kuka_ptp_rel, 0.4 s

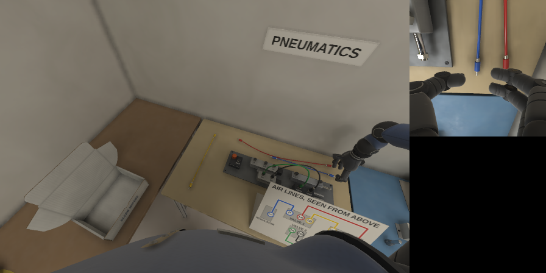R joints 68 79 -103 90 -58 -9 123, 535 -767 54, -3 -10 -99, 92 -39 1, 42, tips 0 -33 158, 15 32 160, -15 32 160. Torso joints 916. Base. Camera 129 -10 924, 60 2 -80, 2 -100 -1

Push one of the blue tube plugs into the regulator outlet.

PTP_REL {A1 -2.55, A2 -2.31, A3 -0.40, A4 -1.61, A5 2.74, A6 -0.86, A7 0.21}
GRIP(27.9)
SET_thumb({thumb_x 0.0, thumb_y 7.3, thumb_z 0.1})
SET_index({index_x 0.0, index_y -8.7, index_z -0.1})
SET_middle({middle_x 0.0, middle_y -8.4, middle_z 0.0})
